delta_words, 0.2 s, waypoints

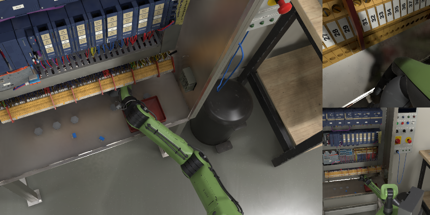R -66 1371 616, -76 57 30, 32 -7 95, 10, tips 15 29 124, 15 65 125, 6 44 74, -10 40 66. Camera 1406, 10 93 36, 99 -11 0

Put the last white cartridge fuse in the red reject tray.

R left 9 down 3 away 5 tipaway 0 close 5t499504501i500497500m500500500r500500500
